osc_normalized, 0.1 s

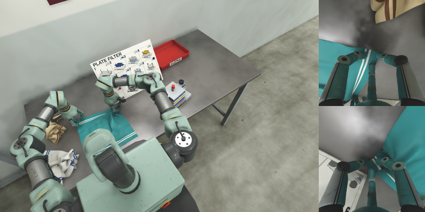R 587 -95 19, 0 0 -100, -11 99 0, 22, tips 0 -19 147, 16 9 146, -17 10 146. L 632 155 18, 0 0 -100, 76 65 0, 26, tips 0 21 147, 18 -11 146, -18 -11 146. Base. Camera -112 -46 913, 50 -27 -82, -54 -84 -5

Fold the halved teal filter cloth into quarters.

[0.000, 0.000, 0.000, 0.000, 0.000, 0.000, 0.69, 0.000, 0.000, 0.000, 0.000, 0.000, 0.000, 0.000, 0.000, 0.000, 0.000, -0.003, -0.010, 0.000, 0.000, 0.000, 0.63, 0.000, 0.000, 0.000, 0.000, 0.000, 0.000, 0.000, 0.000, 0.000, 0.000, 0.000, 0.000]
